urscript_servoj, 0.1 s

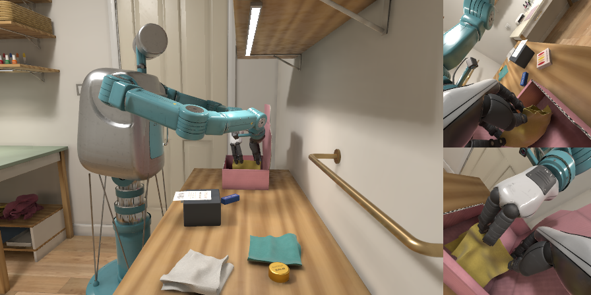R joints 79 22 -75 73 91 -56 -52, 581 -25 107, 19 3 -98, 0 100 3, 0, tips 15 40 125, 21 54 126, 4 54 125. L joints 81 24 -84 95 79 -50 -26, 498 -25 108, 19 -3 -98, 0 100 -3, 0, tips 16 -37 124, 24 -51 125, 3 -52 126. Torso joints 259. Base. Camera 496 -1140 378, -6 98 -19, 100 6 0
servoj([1.3772, 0.3803, -1.3017, 1.2750, 1.5879, -0.9845, -0.8993]) # right
rq_move(255) # right
set_thumb([0.015, 0.040, 0.125]) # right
set_index([0.021, 0.054, 0.126]) # right
set_middle([0.004, 0.054, 0.125]) # right
servoj([1.4209, 0.4197, -1.4720, 1.6499, 1.3742, -0.8658, -0.4504]) # left
rq_move(255) # left
set_thumb([0.016, -0.037, 0.124]) # left
set_index([0.024, -0.051, 0.125]) # left
set_middle([0.003, -0.052, 0.126]) # left
set_torso([0.259])
set_base([0.000, 0.000, 0.0000])

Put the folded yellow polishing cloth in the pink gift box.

servoj([1.3790, 0.3183, -1.3096, 1.2335, 1.5620, -0.9718, -0.8766]) # right
set_thumb([0.017, 0.051, 0.121]) # right
set_index([0.021, 0.046, 0.123]) # right
set_middle([0.004, 0.051, 0.124]) # right
servoj([1.4050, 0.4878, -1.4634, 1.6869, 1.3948, -0.8621, -0.4923]) # left
set_thumb([0.017, -0.053, 0.119]) # left
set_index([0.020, -0.041, 0.121]) # left
set_middle([0.005, -0.045, 0.123]) # left
